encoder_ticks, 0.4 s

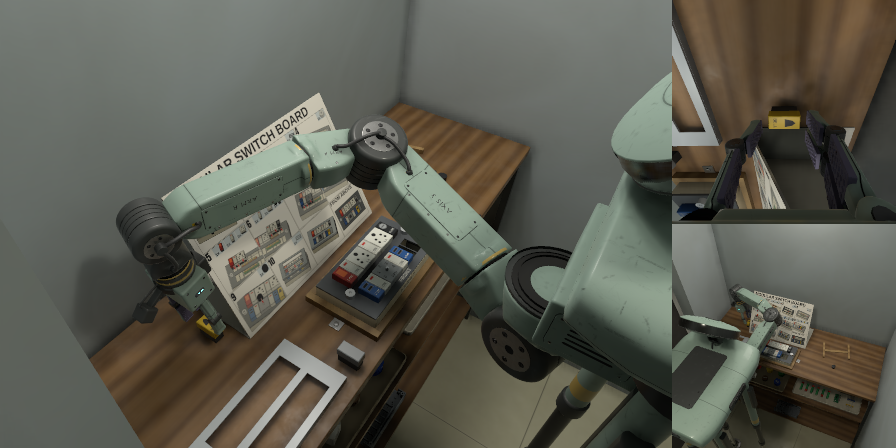R joints 19 111 -92 91 -72 97 -19, 704 211 866, 0 -17 -98, 100 0 0, 55. Torso joints 561. Base. Camera 235 497 1566, 41 -60 -69, -82 -57 1
2264,3311,1002,3081,1225,3156,1832,55,561,0,0,2048

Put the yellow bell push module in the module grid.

2269,3297,990,3094,1211,3139,1836,55,562,0,0,2048
